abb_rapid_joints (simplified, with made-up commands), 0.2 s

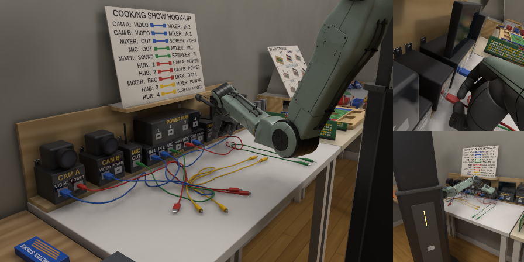R joints 82 19 88 -27 -71 68, 105 -660 38, 17 -31 -94, -80 -60 5, 0, tips 22 44 128, 24 70 131, 8 54 76, -14 52 67. Torso joints 655. Base. Camera 624 500 426, -33 -90 -27, -94 35 -1
MoveAbsJ [81.8,19.1,87.7,-26.6,-71.2,68.1], v10, fine, tool0;
g_MoveTo 0.0;
Set_thumb [22.0,43.6,128.2];
Set_index [24.3,69.9,130.6];
Set_middle [8.4,53.7,75.7];
Set_ring [-13.8,52.2,66.9];
Set_torso [654.8];
Set_base [0.0,0.0,0.0];

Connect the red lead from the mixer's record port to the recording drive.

MoveAbsJ [81.2,20.2,86.0,-27.0,-70.9,68.8], v40, fine, tool0;
Set_thumb [26.0,64.7,116.2];
Set_index [29.3,48.0,114.7];
Set_middle [8.4,53.8,75.9];
Set_ring [-13.8,52.2,66.8];
Set_base [0.1,0.0,0.0];
